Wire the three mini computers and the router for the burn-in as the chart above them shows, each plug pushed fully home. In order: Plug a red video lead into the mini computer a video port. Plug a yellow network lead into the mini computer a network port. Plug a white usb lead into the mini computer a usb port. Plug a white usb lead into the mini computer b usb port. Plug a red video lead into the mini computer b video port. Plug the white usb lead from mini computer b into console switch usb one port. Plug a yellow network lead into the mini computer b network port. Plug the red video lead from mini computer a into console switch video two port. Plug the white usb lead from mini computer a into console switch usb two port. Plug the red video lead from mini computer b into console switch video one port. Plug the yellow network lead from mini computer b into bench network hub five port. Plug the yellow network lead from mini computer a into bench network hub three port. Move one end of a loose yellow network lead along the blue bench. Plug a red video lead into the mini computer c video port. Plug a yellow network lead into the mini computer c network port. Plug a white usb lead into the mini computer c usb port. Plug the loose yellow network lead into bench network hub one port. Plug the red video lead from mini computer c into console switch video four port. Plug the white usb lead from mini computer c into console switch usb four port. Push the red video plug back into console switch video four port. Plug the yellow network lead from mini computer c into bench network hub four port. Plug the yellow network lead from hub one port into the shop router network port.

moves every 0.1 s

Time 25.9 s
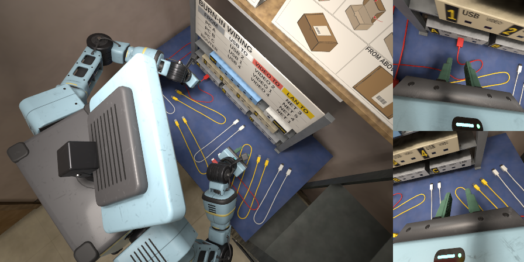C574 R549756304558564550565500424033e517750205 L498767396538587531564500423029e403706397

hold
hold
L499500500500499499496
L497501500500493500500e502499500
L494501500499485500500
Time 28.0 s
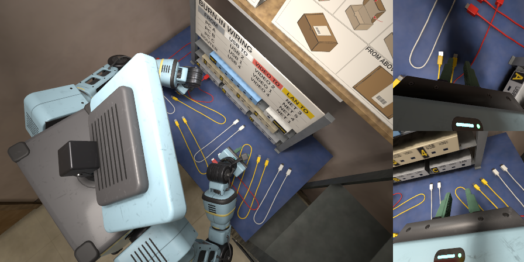C574 R549756305558564550565500424033e517750205 L476780391464591523554500584025e418724384

L497513499500495500500
hold
L501500500
hold
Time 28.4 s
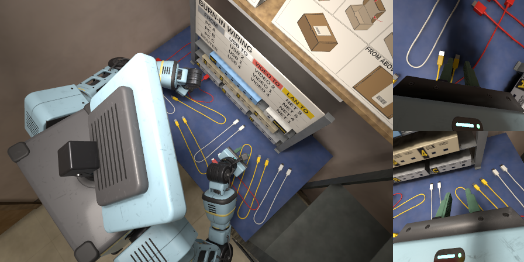C574 R549756304558564550565500424033e517750205 L475783391463591521550500586025e418725383

L500502500
L499509498500502500500
L499516496500503500500
L499518496
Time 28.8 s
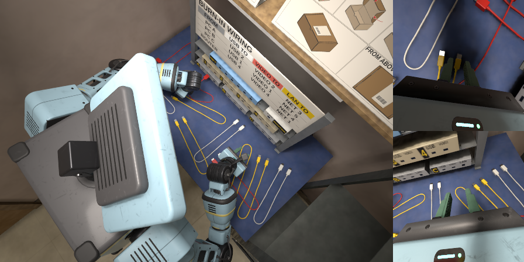C574 R549756304558564550565500424033e517750205 L475788390464591522553500585025e418727383

L499516498500501499500
L500510500
L500505500500500500474
hold
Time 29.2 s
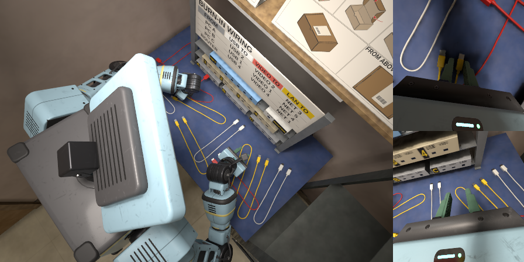C574 R549756304558564550565500424033e517750205 L474791389464591522553501585016e418728381

hold
L501503503
L501501503500501499500
L502492502501504499500
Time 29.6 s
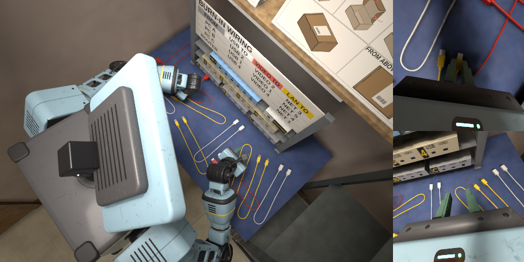C574 R549756304558564550565500424033e517750205 L475791389465591522554500584012e418728381

L505481502501510500500
L510476501500520500500e501485509
L514479500500528501500e501484510
L516484500500532501500e501486508
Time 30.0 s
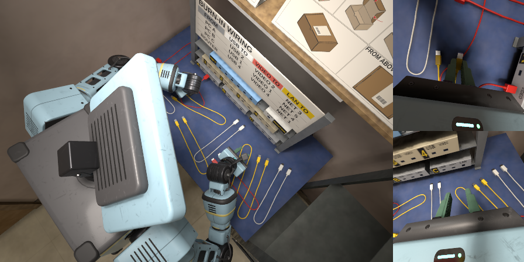C574 R549756304558564550565500424033e517750205 L479782390474591533578500562012e418723385

L518489499500533500500e500489507
L520490500500534500500e499489507
L519494499500534500500e498490506
L520496500500533500500e497490506
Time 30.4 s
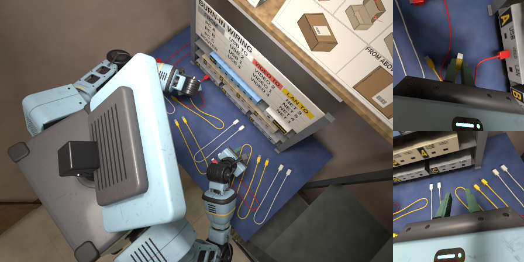C574 R549756304558564550565500424033e517750205 L486779389490590541597500523012e417719388

L521497499500533500500e497490506
L522500499500534500500
L523499499500534500500
L523501499500534500500
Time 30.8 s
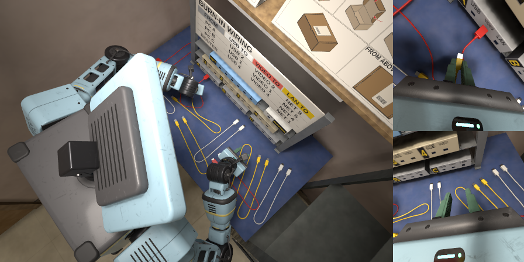C574 R549756304558564550565500424033e517750205 L497778389514590540594500467012e416715390

L523502500500533500500
L525504501500533500500e501492503
L526505503500532500500e504492502
L525506506500523500500
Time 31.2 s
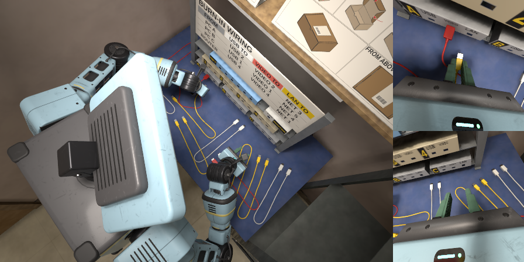C574 R549756304558564550565500424033e517750205 L508780390530590530569500428012e417712391

L521507508499512500500
L513503505500505500500
L504500502
hold
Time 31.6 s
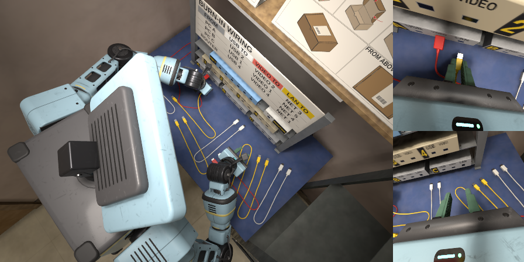C574 R549756304558564550565500424033e517750205 L512781392533590527564500423012e420712390

hold
L504501505
L508501510
L509500510500500499500
